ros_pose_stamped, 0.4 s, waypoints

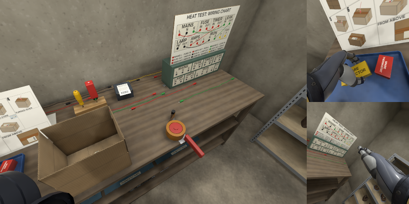R 547 -429 425, 52 11 -85, 83 18 53, 30, tips 56 104 74, 27 144 97, 4 153 102, -18 145 97, -40 123 85. L 82 792 32, 16 -7 -98, -28 -96 2, 43, tips 15 -16 124, 24 -73 125, 7 -74 125, -10 -40 60, -21 -40 55. Base. Head 16 46. Camera 128 23 695, 67 20 -71, 28 -96 0
right_pose: {position: {x: 0.5472, y: -0.4289, z: 0.4254}, orientation: {x: 0.603, y: 0.749, z: 0.214, w: 0.174}}
right_gripper: {position: 0.0297}
right_thumb: {thumb_x: 0.0557, thumb_y: 0.1037, thumb_z: 0.0741}
right_index: {index_x: 0.0271, index_y: 0.1436, index_z: 0.0971}
right_middle: {middle_x: 0.0042, middle_y: 0.1533, middle_z: 0.1021}
right_ring: {ring_x: -0.0176, ring_y: 0.1450, ring_z: 0.0974}
right_little: {little_x: -0.0400, little_y: 0.1228, little_z: 0.0852}
left_pose: {position: {x: 0.0817, y: 0.7915, z: 0.0324}, orientation: {x: 0.986, y: -0.141, z: 0.084, w: 0.024}}
left_gripper: {position: 0.0427}
left_thumb: {thumb_x: 0.0150, thumb_y: -0.0156, thumb_z: 0.1244}
left_index: {index_x: 0.0238, index_y: -0.0730, index_z: 0.1254}
left_middle: {middle_x: 0.0069, middle_y: -0.0737, middle_z: 0.1251}
left_ring: {ring_x: -0.0098, ring_y: -0.0403, ring_z: 0.0604}
left_little: {little_x: -0.0209, little_y: -0.0395, little_z: 0.0549}
base: {forward: 0.0000, left: 0.0000, turn_left: 0.000}
head: {pan: 0.286, tilt: 0.795}

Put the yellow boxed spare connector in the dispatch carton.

right_pose: {position: {x: 0.5473, y: -0.4290, z: 0.4253}, orientation: {x: 0.603, y: 0.749, z: 0.214, w: 0.174}}
right_thumb: {thumb_x: 0.0555, thumb_y: 0.1039, thumb_z: 0.0745}
right_index: {index_x: 0.0269, index_y: 0.1431, index_z: 0.0972}
right_middle: {middle_x: 0.0043, middle_y: 0.1530, middle_z: 0.1024}
right_ring: {ring_x: -0.0175, ring_y: 0.1447, ring_z: 0.0976}
right_little: {little_x: -0.0401, little_y: 0.1227, little_z: 0.0845}
left_pose: {position: {x: 0.0818, y: 0.7916, z: 0.0383}, orientation: {x: 0.986, y: -0.141, z: 0.084, w: 0.024}}
left_gripper: {position: 0.0278}
left_thumb: {thumb_x: 0.0163, thumb_y: -0.0367, thumb_z: 0.1203}
left_index: {index_x: 0.0227, index_y: -0.0616, index_z: 0.1233}
left_middle: {middle_x: 0.0064, middle_y: -0.0632, middle_z: 0.1222}
left_ring: {ring_x: -0.0097, ring_y: -0.0415, ring_z: 0.0569}
left_little: {little_x: -0.0207, little_y: -0.0397, little_z: 0.0525}
